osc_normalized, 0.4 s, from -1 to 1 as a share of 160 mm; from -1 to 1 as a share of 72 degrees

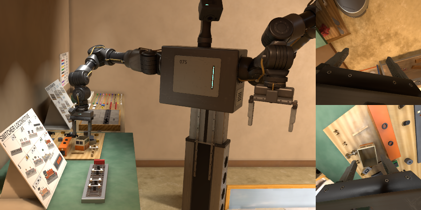R 198 -582 94, 0 0 -100, 30 -95 0, 70. L 439 367 349, 0 0 -100, 0 100 0, 110. Base. Camera 1477 489 605, -88 -44 -21, -45 89 4

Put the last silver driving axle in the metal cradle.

[-0.001, 0.000, 0.024, 0.000, 0.000, 0.000, -0.28, 0.000, 0.000, 0.000, 0.000, 0.000, 0.000, -1.00, 0.000, 0.000, 0.000]
